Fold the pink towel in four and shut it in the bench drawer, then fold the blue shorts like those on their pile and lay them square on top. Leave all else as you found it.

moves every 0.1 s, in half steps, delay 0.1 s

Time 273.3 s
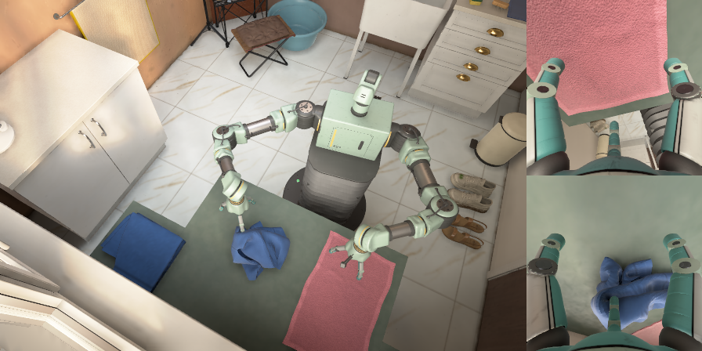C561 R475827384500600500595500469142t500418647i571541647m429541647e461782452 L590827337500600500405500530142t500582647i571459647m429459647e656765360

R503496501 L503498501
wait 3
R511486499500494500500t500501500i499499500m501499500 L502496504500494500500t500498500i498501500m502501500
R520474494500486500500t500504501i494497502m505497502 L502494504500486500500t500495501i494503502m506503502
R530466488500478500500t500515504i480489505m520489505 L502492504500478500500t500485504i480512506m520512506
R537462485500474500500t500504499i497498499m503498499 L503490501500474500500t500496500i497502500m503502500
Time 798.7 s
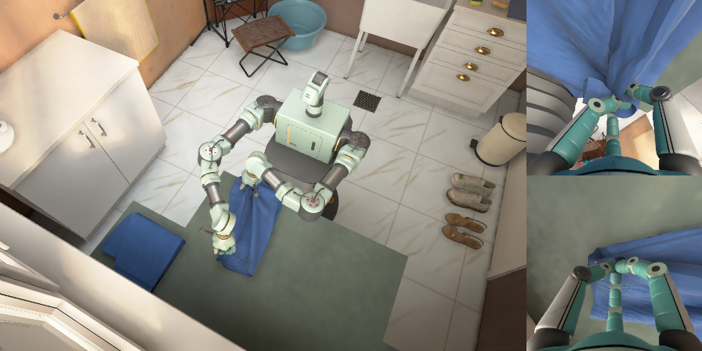C561 R459840347491598482574519565002t500496646i509505640m491508648e449776426 L485838425484598508426494433017t500515643i482509633m491491641e546781373

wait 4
R503496500
hold
hold
R504498502
hold
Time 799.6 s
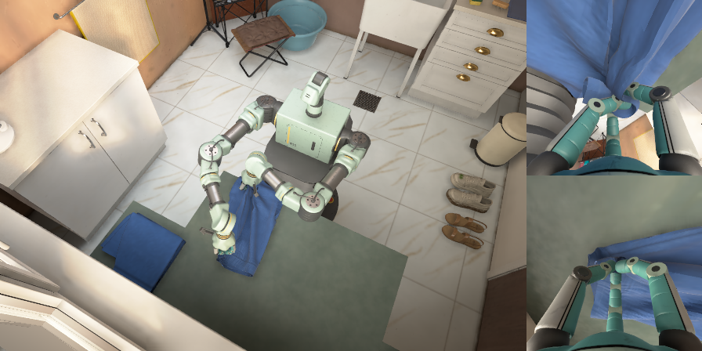C561 R459840347491598482574519565002t500496646i509505640m491508648e449776426 L485839425484598509426494433017t500515643i482509633m491491641e546781373

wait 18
R500496503 L500496503
R498494504t500524483i483490489m532478472 L498496504t500482490i492506490m518514487
R495494504t500509493i492495498m517487487 L497494505t500486494i501501498m513511492
R494492505t500494499i501500505m501496497 L497494505t500496499i519490509m502505500
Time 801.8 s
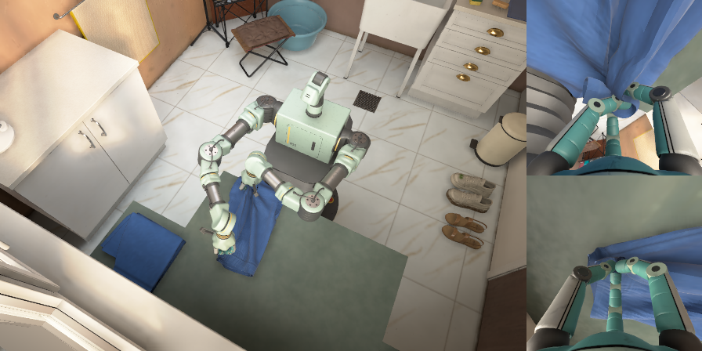C561 R459840348491598482574519565002t500495646i509505640m491508648e449776427 L484838425484598509426494433016t500515644i482509633m491490642e546781373

R494494505t500487500i507504506m493501499 L497494505t500507502i534482512m490498504
R495492507t500489501i507506507m496499499 L497494503t500502502i534482514m493502505
R497494505t500485501i512509504m490504499 L497494503t500510501i543477513m485499503
R497494505t500495500i505503501m495502500 L497494503t500505501i530483507m492501502
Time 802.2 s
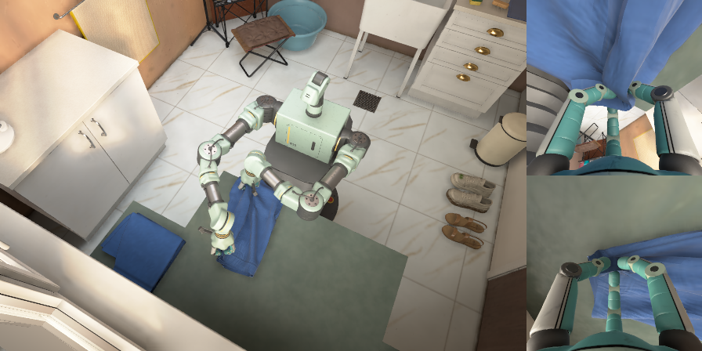C561 R458839348491598482574519565016t500484646i514508647m487508647e448776427 L484838425484598509426494433018t500520646i509495644m483489647e545781374

R497494505t500493500i506504499m493505500 L497494505t500513500i518490501m488496500
R495494507t500498500i503501499m496503501 L497494505t500504500i501500500m497498500
R495492507t500494500i506503499m494504500 L497494505t500509499i501499499m493494499
R497494505t500497500i504502500m496502500 L497492503t500504500i499500500m497496500
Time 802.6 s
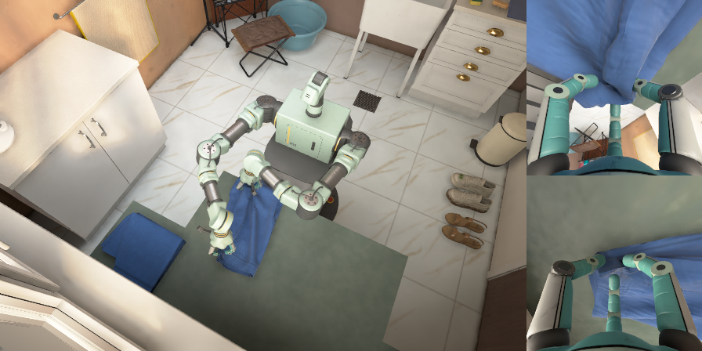C561 R457838349491598482574519565033t500475647i521512646m479512647e447775428 L483837426484598509426494433047t500531647i529484647m473486647e544780375

R497494505t500493500i506504500m494503500 L497492503t500512500i508495500m490493500
R497492505 L497492503t500511500i509495500m490494500
R492488506i503502500m497502500 L495484507
R489482509 L491472508t500502500i502499500m498499500
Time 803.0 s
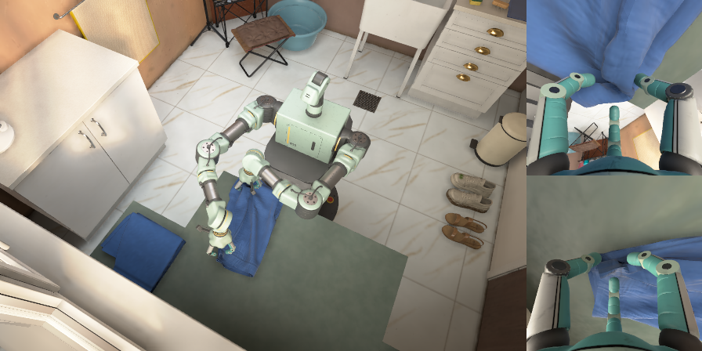C561 R456838349491598482574519565045t500469647i526515646m474515647e447775429 L482837426484598509426494433067t500542647i536479647m464480647e544780375

R485476510 L488460510t500502500i502499500m498499500
R484472513 L489452509t500501500i501500500m499499500
R484468513 L495444507t500501500
R484466513 L501436502t500499500i499501500m501501500
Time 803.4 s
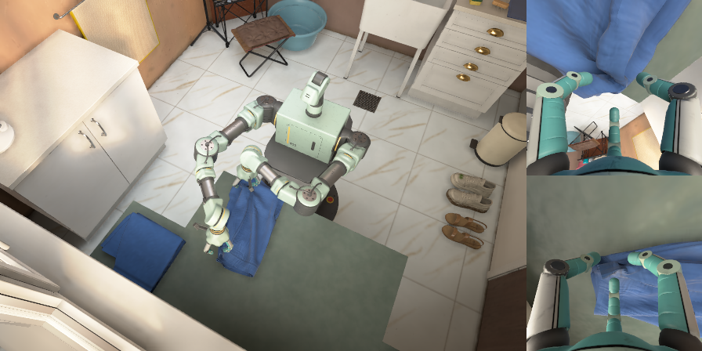C561 R453835351491598482574519565046t500469647i527516646m473515647e445773430 L480831428484598509426494433072t500544646i538478647m462478647e542776377

R487462513 L507428497501500502500t500495500i494503499m506504499
R489458514 L515424493t500497500i498501500m502501500
R491452518 L521428491501500504500t500494499i492504498m508504498
R492450522 L525436490501500504500t500499500i501499500m499499500e526474487
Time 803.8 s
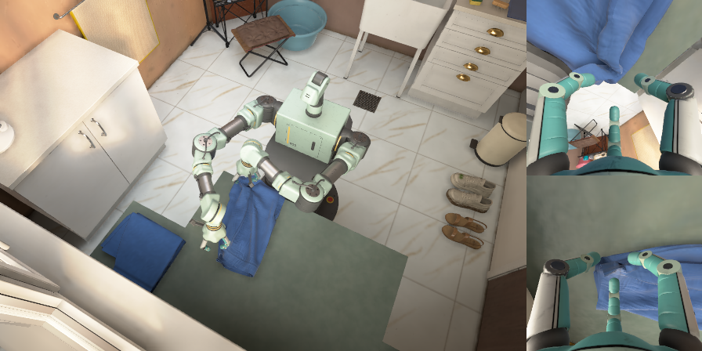C561 R450828353491598482574519565046t500469647i527516646m473516647e443769433 L481818427483598509426494433064t500540646i534481646m466480646e544767377

R495448525 L528446487501500504500
R496448527 L533456484499500506500i503498501m497499501
R495452529 L538462480499500506500
R494454531499500498500t500499500i501500500m499501500 L545466476499500508500m501500500
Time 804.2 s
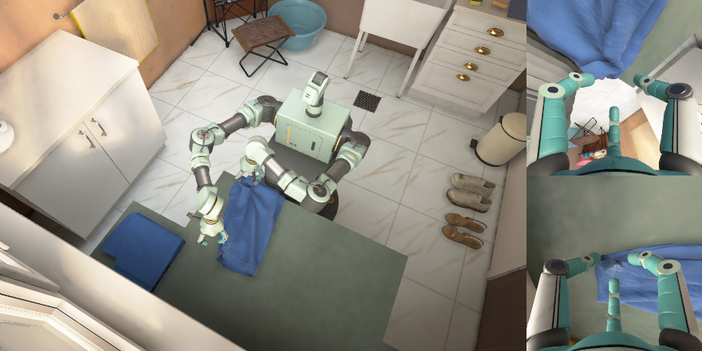C561 R449820357491598482574519565046t500469647i527516646m473516647e441764437 L485811424480598509426491433065t500540646i535480647m465480647e549764374

R494458533497500497500 L551468471499500508500i499500500m501500500
R492458535495498494500 L556470468499500508500t500499500
R492462538494498492500 L561472464501500507500i499501500
R490462539492498491500i501501500m499500500 L565474463501500507500m501501500
